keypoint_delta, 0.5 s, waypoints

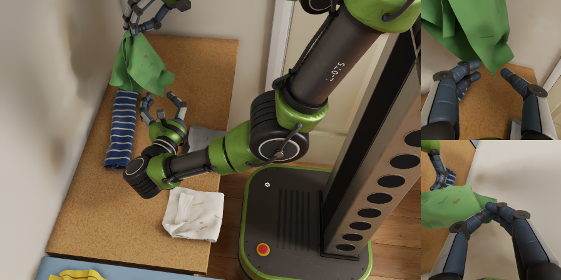R -186 587 710, -72 53 -44, -45 -85 -28, 0, tips 0 -5 146, 12 0 144, -12 6 148. L -152 791 679, -23 3 97, 97 0 23, 34, tips 0 26 146, 12 -26 147, -12 -25 147. Base. Camera 1697, -2 82 57, 100 3 0

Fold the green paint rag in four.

R500500500t500522487i500489494m500479489 L494500523536501499525501511t500500500i500499499m500500500 B500500500
